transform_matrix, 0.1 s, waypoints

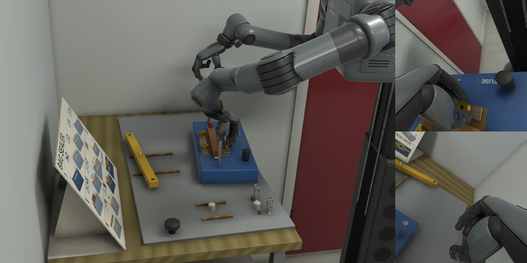R 479 -330 209, 0 -1 -100, 100 -1 0, 27, tips 17 25 123, 25 68 124, 6 69 124, -13 40 66. L 425 -27 92, 2 0 -100, 70 71 1, 16, tips 17 -30 123, 25 -62 125, 6 -62 124, -14 -43 56. Base. Camera 591 1430 840, -4 -90 -44, -100 3 3
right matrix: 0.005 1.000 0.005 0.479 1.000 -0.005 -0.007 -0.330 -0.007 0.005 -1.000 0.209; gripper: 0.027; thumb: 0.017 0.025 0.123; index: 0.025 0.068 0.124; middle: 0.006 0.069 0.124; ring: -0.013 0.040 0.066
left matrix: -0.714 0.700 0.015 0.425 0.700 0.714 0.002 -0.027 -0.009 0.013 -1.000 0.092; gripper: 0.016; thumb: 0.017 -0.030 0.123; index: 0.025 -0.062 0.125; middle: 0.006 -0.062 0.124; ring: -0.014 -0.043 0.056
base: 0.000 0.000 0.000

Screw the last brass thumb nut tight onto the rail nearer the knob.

right matrix: 0.015 1.000 0.001 0.480 1.000 -0.015 0.001 -0.330 0.001 0.001 -1.000 0.209; gripper: 0.026; index: 0.025 0.069 0.124
left matrix: -0.150 0.989 0.011 0.425 0.989 0.150 0.002 -0.026 0.000 0.011 -1.000 0.091; gripper: 0.002; thumb: 0.017 -0.042 0.120; index: 0.024 -0.054 0.123; middle: 0.006 -0.057 0.122; ring: -0.013 -0.042 0.057
